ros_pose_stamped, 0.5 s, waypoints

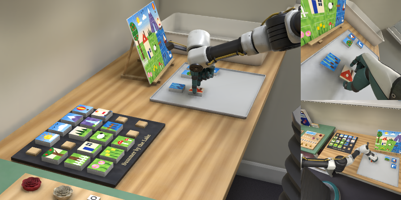R 156 -816 32, 0 0 -100, -45 -89 0, 35, tips 15 12 124, 16 81 126, 7 44 74, -10 40 66, -22 39 59. Base. Camera 580 688 686, -15 -90 -42, -99 15 3
pose: {position: {x: 0.1557, y: -0.8162, z: 0.0321}, orientation: {x: 0.973, y: -0.233, z: 0.001, w: 0.000}}
gripper: {position: 0.0352}
thumb: {thumb_x: 0.0152, thumb_y: 0.0123, thumb_z: 0.1243}
index: {index_x: 0.0155, index_y: 0.0813, index_z: 0.1256}
middle: {middle_x: 0.0065, middle_y: 0.0437, middle_z: 0.0742}
ring: {ring_x: -0.0098, ring_y: 0.0401, ring_z: 0.0658}
little: {little_x: -0.0217, little_y: 0.0386, little_z: 0.0592}
base: {forward: 0.0000, left: 0.0000, turn_left: 0.000}

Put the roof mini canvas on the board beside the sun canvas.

pose: {position: {x: 0.1562, y: -0.8154, z: 0.0202}, orientation: {x: 0.973, y: -0.233, z: 0.001, w: 0.000}}
gripper: {position: 0.0136}
thumb: {thumb_x: 0.0162, thumb_y: 0.0336, thumb_z: 0.1214}
index: {index_x: 0.0169, index_y: 0.0600, index_z: 0.1221}
middle: {middle_x: 0.0065, middle_y: 0.0437, middle_z: 0.0712}
ring: {ring_x: -0.0098, ring_y: 0.0401, ring_z: 0.0633}
little: {little_x: -0.0207, little_y: 0.0396, little_z: 0.0567}
